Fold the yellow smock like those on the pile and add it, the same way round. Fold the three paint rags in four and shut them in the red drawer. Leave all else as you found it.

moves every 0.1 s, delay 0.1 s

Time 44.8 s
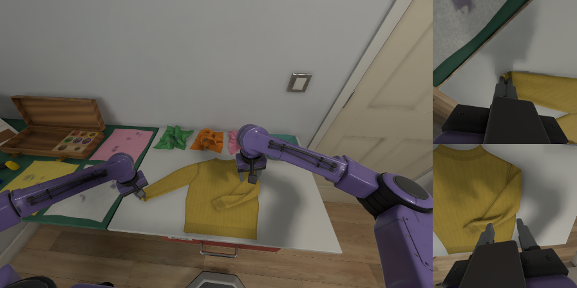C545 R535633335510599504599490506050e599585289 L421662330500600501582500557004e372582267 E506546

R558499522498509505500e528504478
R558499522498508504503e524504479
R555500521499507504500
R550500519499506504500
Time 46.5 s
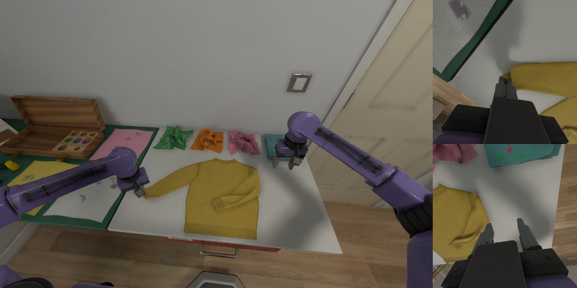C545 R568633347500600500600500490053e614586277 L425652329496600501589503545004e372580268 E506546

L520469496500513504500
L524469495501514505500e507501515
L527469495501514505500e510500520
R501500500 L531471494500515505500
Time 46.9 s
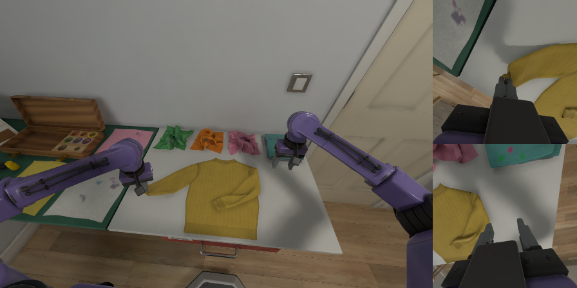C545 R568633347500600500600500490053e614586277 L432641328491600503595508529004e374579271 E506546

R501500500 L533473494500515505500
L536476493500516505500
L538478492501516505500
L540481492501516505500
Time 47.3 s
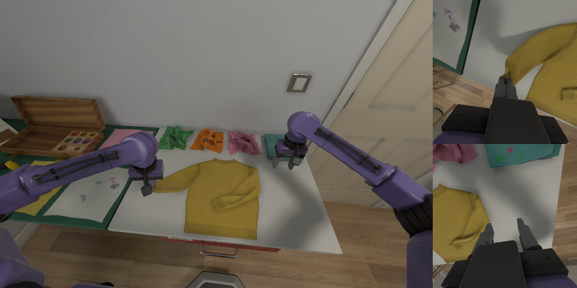C545 R568633347500600500600500490053e614586277 L444630325485599507598514511004e379578281 E506546

L541486491500516505500e528494534
L542490491500517505500e532496535
L542495491500517505500e535496532
L542499492501517505500e538497531
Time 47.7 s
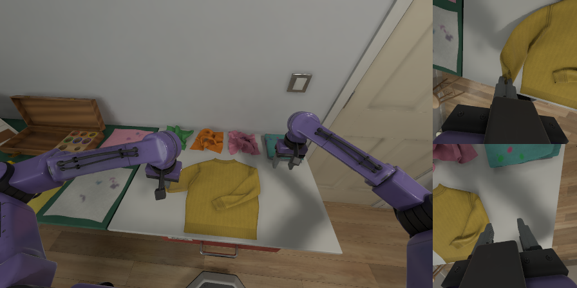C545 R568633347500600500600500490053e614586277 L459624322481597511597521490004e389575293 E506546

L542504491501516505500
L541509491501516505500
L539513492501516504500e539505523
L537517492501516504500e537511518
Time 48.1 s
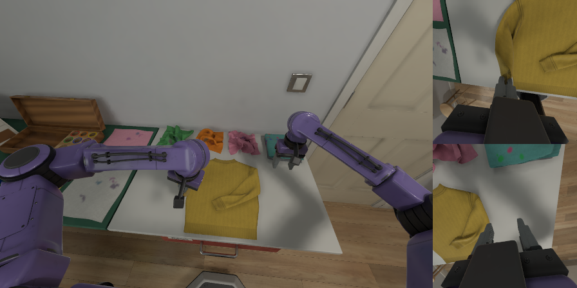C545 R568633347500600500600500490053e614586277 L475625319476596517591528470004e404574304 E506546

L535520493501516504500e537517515
L532523493501516504500
L529525494500515504500
L526527494500514504500
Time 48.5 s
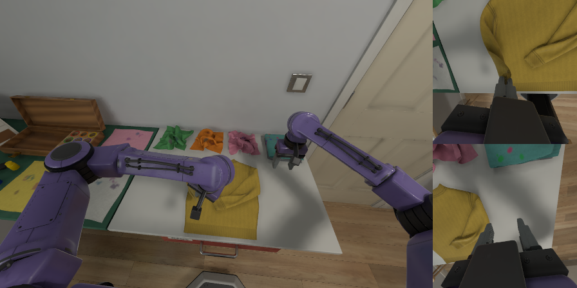C545 R568633347500600500600500490053e614586277 L488632316475594523582533453004e418579310 E506546

L523528495501514504500e526525503
L521529495501514503500e522529500
L518529496501513503500e518529498
L515529497501512503500e515525497
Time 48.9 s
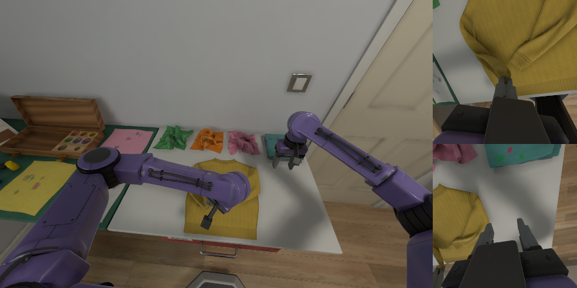C545 R568633347500600500600500490053e614586277 L497642314474592528570538439004e428586312 E506546

L512528497501512503500e513525495
L510527498501511503500e509525494
L507524498500510503500e507524493
L504516499e504516495
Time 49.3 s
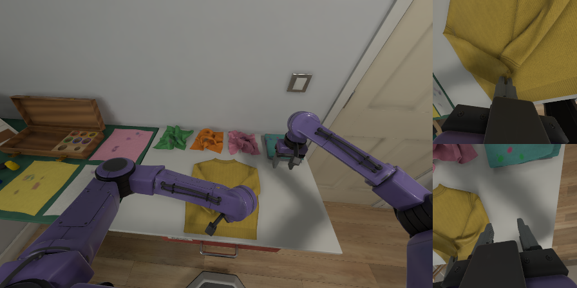C545 R568633347500600500600500490053e614586277 L502653313474591532558541430004e434596310 E506546

L502507499e501506498
hold
hold
hold
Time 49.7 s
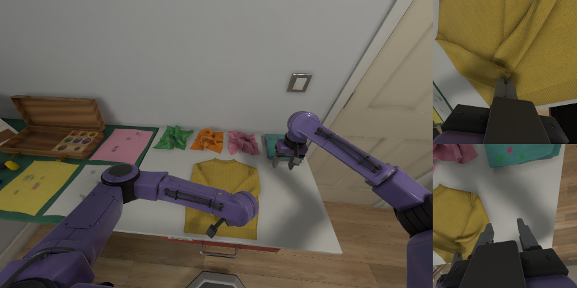C545 R568633347500600500600500490053e614586277 L503657312475591534554542427004e435599309 E506546

L500500500500500500515
hold
hold
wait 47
L499499500500500500517
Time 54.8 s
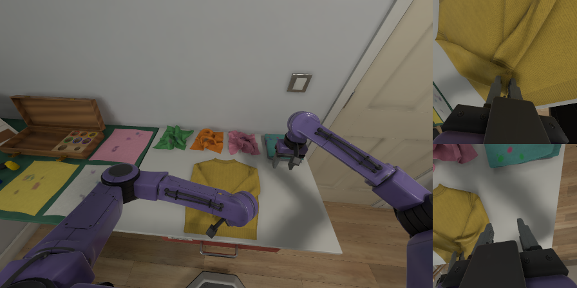C545 R568633347500600500600500490053e614586277 L503657312475591534554542427019e435599309 E506546

hold
L503492498500500500505
L510482493
L516473490500500500503e519477508
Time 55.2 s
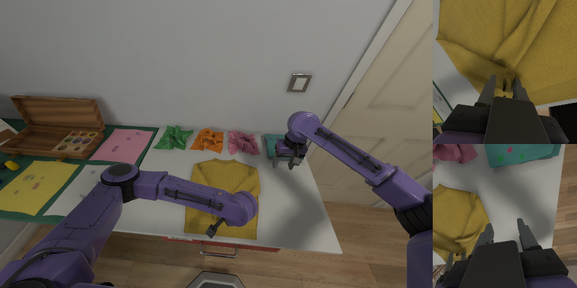C545 R568633347500600500600500490053e614586277 L503656312475591534554542427039e435599309 E506546

L519472487e523476507
L519476487499497499500e521479505
L519484487498492496500e520486502
L520490488497487493500e515491501
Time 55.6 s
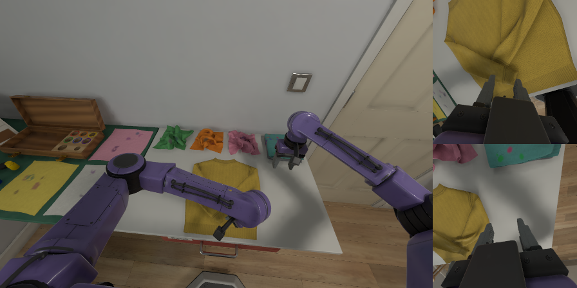C545 R568633347500600500600500490053e614586277 L509646308475591533555542427042e442590312 E506546

L521493487496484492500e514495500
L521493487495482492503e512496500
L521493487495482491500e512498499
L521494487495481491500e510498499
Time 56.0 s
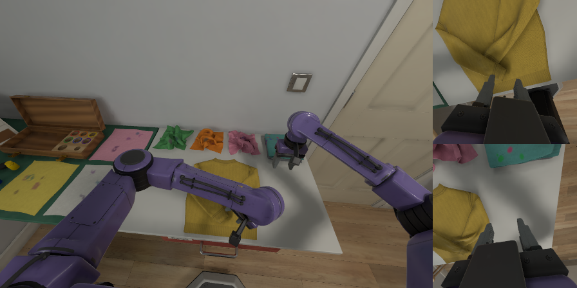C545 R568633347500600500600500490053e614586277 L516643304477594526568534436043e448587312 E506546

L520495488495482491500e509502498
L519496489495482491500
L518497490495482491500
L516498491495483491500
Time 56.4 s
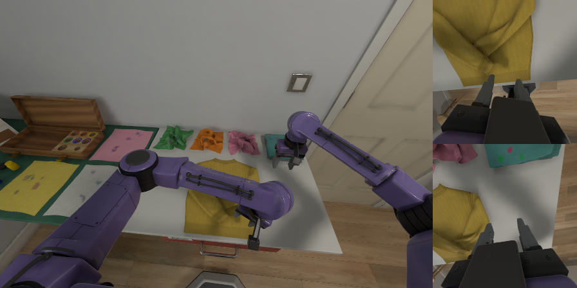C545 R568633347500600500600500490053e614586277 L524641299484598514587521455045e452587311 E506546

L514498493495483491500
L512499494496484492500e498507499
L510499496496485493500e498508499
L509499496497487494500e497508499
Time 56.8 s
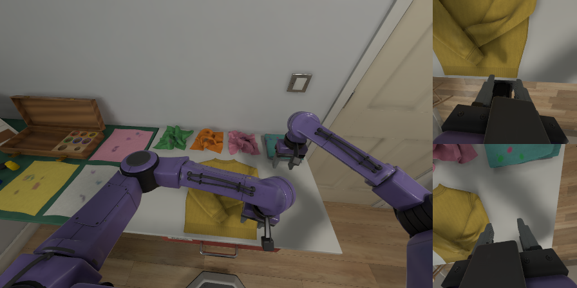C545 R568633347500600500600500490053e614586277 L530641296492600505596509474045e452588311 E506546

L507499497497489494500
L505500498498492495500
L502500499498495497500
hold
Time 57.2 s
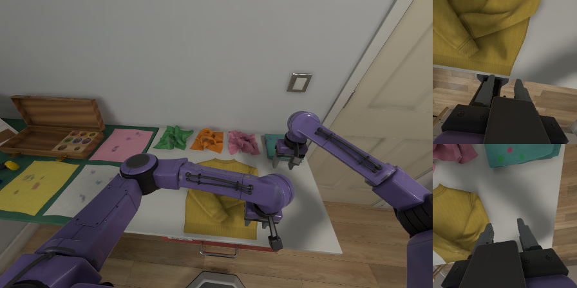C545 R568633347500600500600500490053e614586277 L533640295499600501599501489045e451591311 E506546

hold
hold
R492504502500500501497 L502504502
R483509505500500502500e491508507 L504509504501500501496
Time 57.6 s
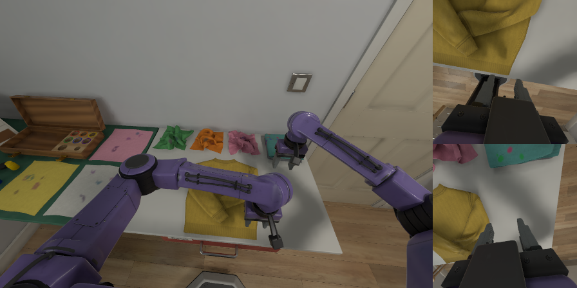C545 R568633347500600500600500490053e614586277 L533640295500600500600500490045e451591311 E506546

R475515507500500503496e486511511 L506514505
R474518508500500503494e485512511 L506516505500500502495
R473521508501500504500e485513510 L506518505
R474523508501500504497e486515507 L506519505500500502496
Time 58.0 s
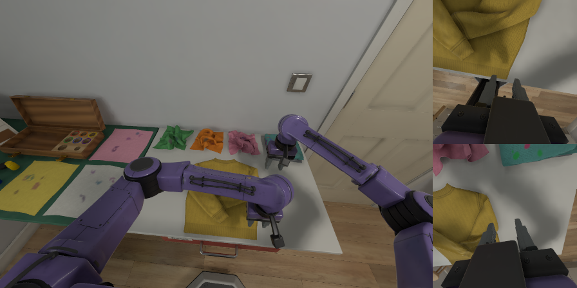C545 R560638349496600500599504490044e610589280 L535645296498600500600502491037e453593310 E506546

R476526507501500505500 L505520505
R480527506501500505500 L504521504501500502496
R484528505501500504500 L503521503e505512495
R488528503501500504496 L502521501e504514494
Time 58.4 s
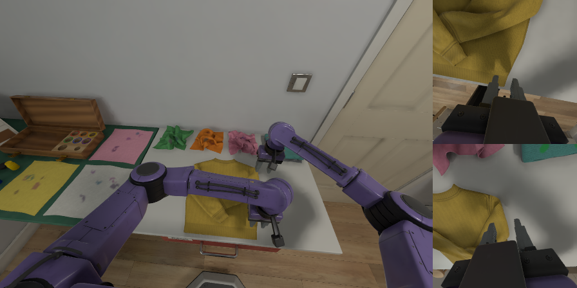C545 R552647352491600500599509490041e605594283 L537652298496600500599504490029e456597308 E506546

R493527502501500503500 L501519500e501514495
R496526501501500503500 L500518500500500500500e501510496
R498524500 L500516500e500510496
R500521500 L500514499
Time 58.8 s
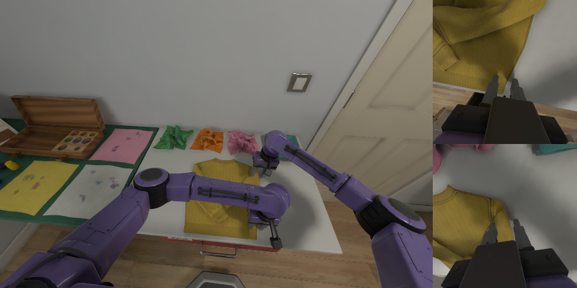C545 R549657353487599501599513490037e602599282 L537659298495600500599505491029e456601306 E506546

R500514499 L499509500
hold
hold
hold
